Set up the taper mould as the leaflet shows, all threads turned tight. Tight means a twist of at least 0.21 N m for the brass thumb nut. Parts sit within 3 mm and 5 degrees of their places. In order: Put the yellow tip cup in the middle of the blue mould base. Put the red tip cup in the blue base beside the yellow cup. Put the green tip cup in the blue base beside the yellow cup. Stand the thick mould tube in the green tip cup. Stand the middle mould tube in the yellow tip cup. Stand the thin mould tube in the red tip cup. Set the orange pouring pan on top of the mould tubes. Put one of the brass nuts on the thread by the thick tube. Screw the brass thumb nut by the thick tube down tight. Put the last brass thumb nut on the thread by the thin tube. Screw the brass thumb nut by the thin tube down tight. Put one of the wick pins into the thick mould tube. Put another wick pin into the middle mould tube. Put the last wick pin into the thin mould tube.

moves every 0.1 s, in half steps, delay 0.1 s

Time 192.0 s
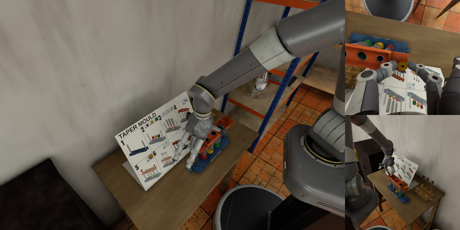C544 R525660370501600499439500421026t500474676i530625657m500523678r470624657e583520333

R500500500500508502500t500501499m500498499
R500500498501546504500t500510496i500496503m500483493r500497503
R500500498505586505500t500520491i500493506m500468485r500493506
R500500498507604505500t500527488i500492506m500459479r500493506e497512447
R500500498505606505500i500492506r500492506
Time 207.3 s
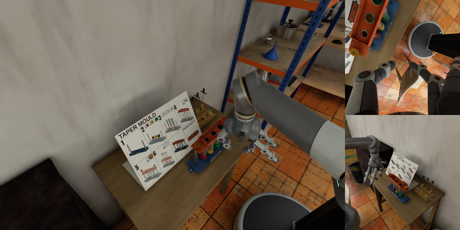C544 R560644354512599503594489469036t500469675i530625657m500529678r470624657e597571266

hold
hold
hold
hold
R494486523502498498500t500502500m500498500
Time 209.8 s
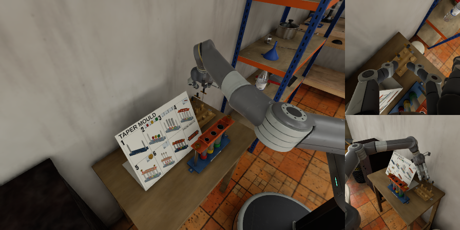C544 R535644457507586550600495495021t500477676i530624657m500521678r470624657e567590331

R493544529510494502500
R496526510
hold
hold
hold
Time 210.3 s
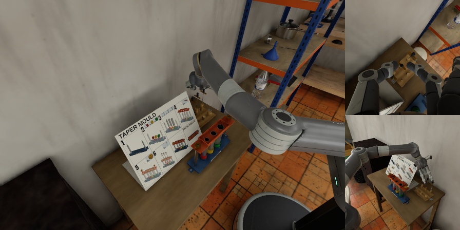C544 R534650461505584554600496498021t500477676i530624657m500521678r470624657e566594332

R500518500t500501500e499518496
R500534500t500503499i500498502m500495499r500498501
R500540500502498500500t500501500i500501500m500500501r500500499
R500534500t500503499i500499501m500495499r500499501
R500526498500500500500t500499500i500501499m500501500r500502499
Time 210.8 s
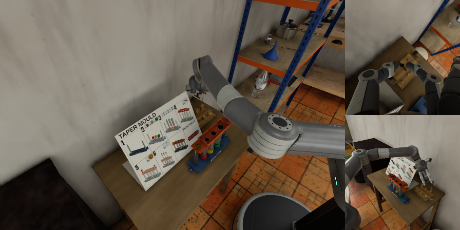C544 R534658461504584555600496498017t500478675i530624657m500519678r470624657e566599331

R500516498m500501500
R500508500t500499501i500503497
hold
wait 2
Rt500505500i500502498m500496500
R500500500t500506500
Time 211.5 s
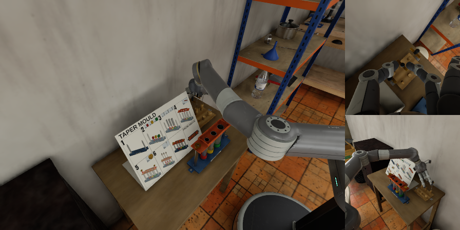C544 R534660461504584555600496498017t500479676i530622659m500519678r470625657e566600331

Rm500495500
Rt500506500i500503497m500495500
Rt500503500m500499500
Rt500503498i500502498m500496498r500499501
R500486500t500503498i500499501m500494497r500495504
R500472500t500504498i500497503m500492497r500493506
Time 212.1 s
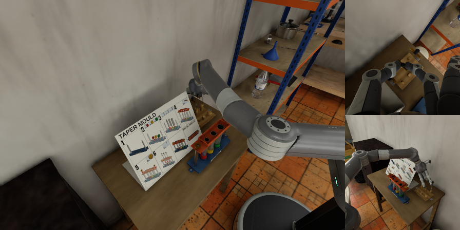C544 R534659461504584555600496498008t500484676i530620661m500515678r470623659e566599331

R502464500i500496503m500493498r500493506
R502462500i500496503r500492506
R500460500i500496503r500495504
R500456498i500495503r500497502
R505448485r500497502
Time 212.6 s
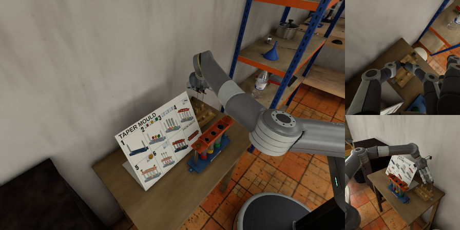C544 R534648461504584555600496498008t500484676i530613666m500515678r470614666e566593331

R509438467i500496502r500498501e505468466
R517436444500500502500i500495503r500497502e507466444
R522438429i500495503r500497502e512462425
R525442421e515466421
R528446417
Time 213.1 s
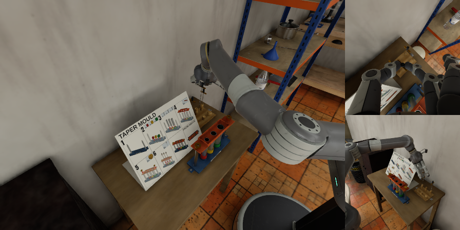C544 R539632445503584555600498499008t500484676i530606670m500515678r470609669e569583315

R528450417498502500500
R530452416
R532454414
R533458412498500500500
R533464410
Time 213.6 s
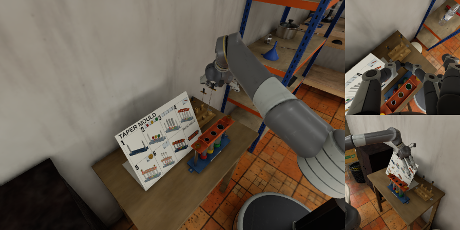C544 R547619422502584554600499499008t500484676i530606671m500515678r470609669e578575292

R535472410
R537486413
R535500421
R525520447
R512534476
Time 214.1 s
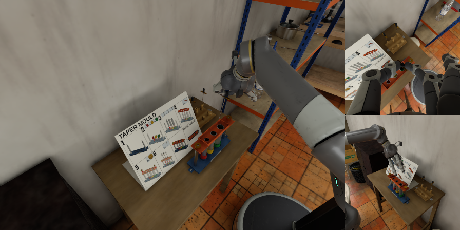C544 R556617401502584554600499499008t500484676i530606671m500515678r470609669e589575272

R503528494
hold
hold
hold
R498504502501504496500
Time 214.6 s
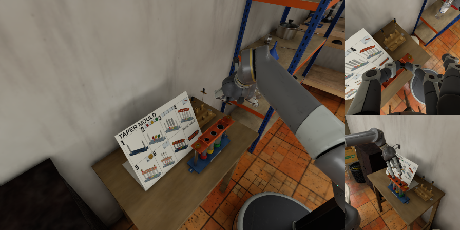C544 R556620400502584554600498498008t500484676i530606671m500515678r470609669e589577271

R498508502501506494500
R496510499
R500512500
R502534500
R500560500e493540493
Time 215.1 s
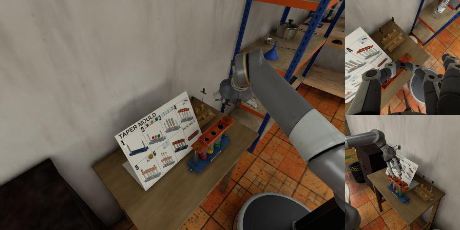C544 R556625400506584554600496496008t500484676i530606671m500515678r470609669e588581272

R498578500e491554492
R500584500
R502584500
R502578500
R500564500
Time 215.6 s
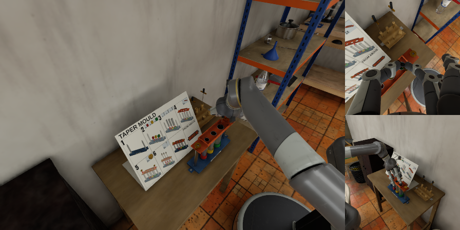C544 R556647400506584554600495495008t500484676i530606671m500515678r470609669e586595270

R500550500
R500536500
R500526500
R500518498
R500516500
